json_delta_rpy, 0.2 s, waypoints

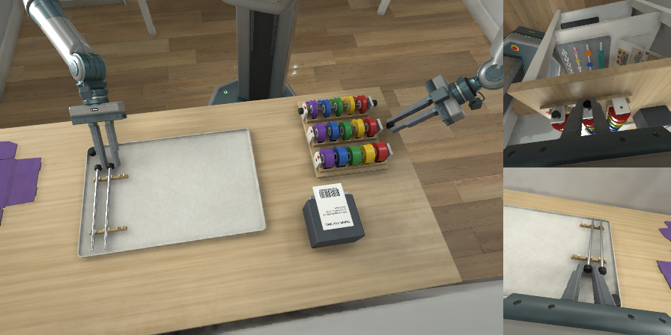R 700 -239 21, 69 33 -64, 43 -90 0, 22. L 341 516 40, 28 -61 -74, 91 41 0, 19. Base. Camera 948 240 786, -42 -11 -90, -29 96 2

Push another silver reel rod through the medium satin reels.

{"right": {"position": {"x": 0.0, "y": 0.3, "z": 0.1}, "rotation": {"roll": 0.1, "pitch": 0.0, "yaw": 0.0}}, "left": {"grip": 0.00}}
